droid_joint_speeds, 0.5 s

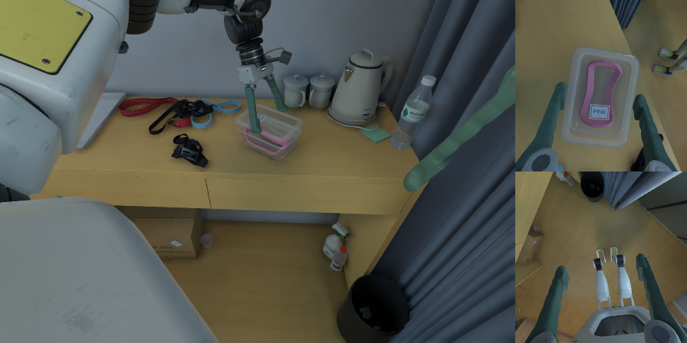R joints 170 0 -95 95 -79 47 -172, 432 22 355, 0 0 -100, 0 -100 0, 124. L joints 141 44 -136 52 -62 49 26, 675 535 103, 7 -34 -94, -98 -21 0, 122. Torso joints 386. Camera 193 61 539, 49 53 -69, 74 -68 0

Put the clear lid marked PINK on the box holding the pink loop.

[0.00, 0.00, 0.00, 0.00, 0.00, 0.00, 0.00, 0.00, -0.10, 0.01, 0.15, -0.04, -0.08, -0.08, -0.08, 0.10, 0.001]
